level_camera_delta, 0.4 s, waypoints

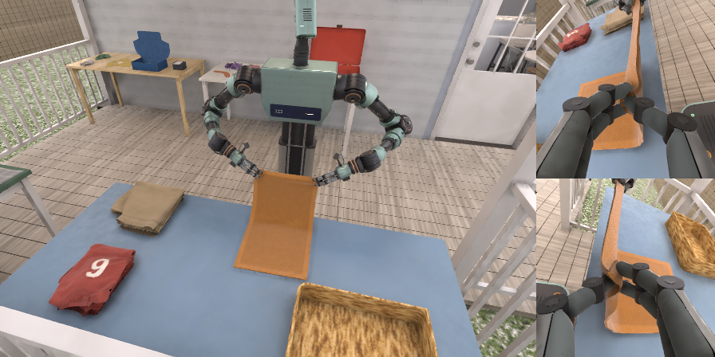R -37 748 1053, 79 46 -41, -20 -43 -88, 0, tips 0 -19 143, 12 -3 145, -12 -1 144. L 221 747 996, -89 46 -3, 20 43 88, 0, tips 0 5 144, 12 -1 146, -12 -2 147. Base. Camera 1761, 1 59 81, 100 -1 0

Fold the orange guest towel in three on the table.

R511538550508500501500t500528485i500477485m500480487 L511538550507500496501t500471480i500524485m500526484 B500500500
